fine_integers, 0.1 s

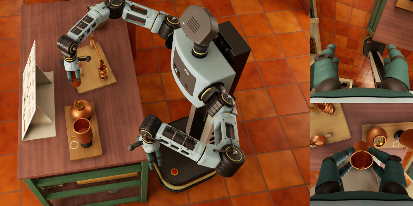R 552 -274 1032, 1 0 -100, 25 97 1, 30, tips 19 -22 130, 19 24 130, -19 27 131, -19 -26 131. L 406 260 1090, 0 0 -100, 0 -100 0, 112, tips 19 66 131, 19 -66 131, -19 -66 131, -19 66 131. Base. Camera 690 796 2445, -26 -46 -85, -90 43 4
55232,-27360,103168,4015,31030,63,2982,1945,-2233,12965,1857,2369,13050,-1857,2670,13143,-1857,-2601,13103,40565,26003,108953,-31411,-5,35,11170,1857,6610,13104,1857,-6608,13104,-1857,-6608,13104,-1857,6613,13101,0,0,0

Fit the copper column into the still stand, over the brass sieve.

56896,-21318,103112,3643,31008,160,1525,1845,623,11589,1857,-1999,10267,-1857,-2135,10240,-1857,2096,10300,40550,26037,108947,-31422,-6,48,11170,1857,6610,13104,1857,-6608,13104,-1857,-6608,13104,-1857,6613,13101,-8,-19,-1
